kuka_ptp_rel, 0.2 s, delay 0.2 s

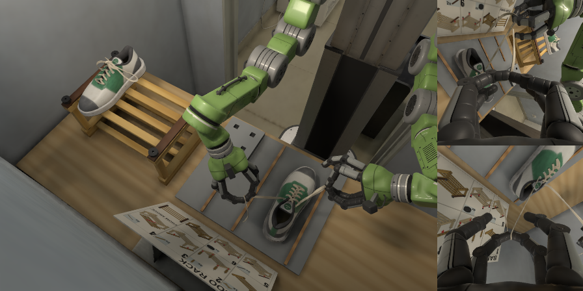R joints 1 16 68 34 81 -134 -77, 624 -81 258, 15 50 -85, -76 61 22, 53, tips 19 -38 147, 18 31 147, -18 6 142, -18 -6 142. L joints 13 -20 94 44 114 -141 138, 502 85 302, 12 -80 -58, -39 -58 72, 0, tips 17 3 130, 18 -6 131, -18 -31 146, -18 38 147. Torso joints 742. Base. Camera 880 50 1024, -39 -30 -87, -55 84 -4

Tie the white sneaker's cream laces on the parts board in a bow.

R: PTP_REL {A1 3.10, A2 -6.62, A3 5.95, A4 -3.30, A5 0.22, A6 8.67, A7 -18.99}
R: GRIP(52.8)
L: PTP_REL {A1 0.67, A2 -1.70, A3 -4.24, A4 4.49, A5 3.97, A6 1.88, A7 -0.92}
SET_torso({t1 1.3})
